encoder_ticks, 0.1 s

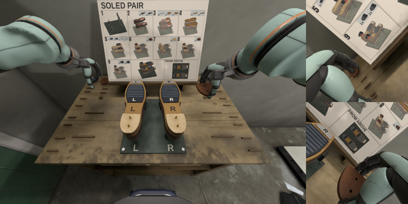R joints 90 74 -41 129 113 -118 110, 500 -183 182, 1 -1 -100, 100 2 1, 55, tips 12 5 105, 18 73 106, 4 74 105. L joints 103 83 -68 114 101 -86 82, 576 235 159, -1 0 -100, -100 4 1, 68, tips 13 1 104, 18 -79 106, 4 -80 105. Torso joints 124. Base. Head 0 33. Camera 236 0 421, 65 0 -76, 0 -100 0
3076,2891,1577,3514,3335,700,3305,55,12,5,105,18,73,106,4,74,105,3221,2989,1269,3340,3200,1066,2984,68,13,1,104,18,-79,106,4,-80,105,124,0,0,2048,2049,2419

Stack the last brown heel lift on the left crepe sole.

3183,2870,1515,3558,3414,659,3428,40,13,20,104,18,63,105,4,70,104,3173,2956,1274,3234,3156,1130,2881,68,13,1,104,18,-79,106,4,-80,105,124,0,0,2048,2047,2417
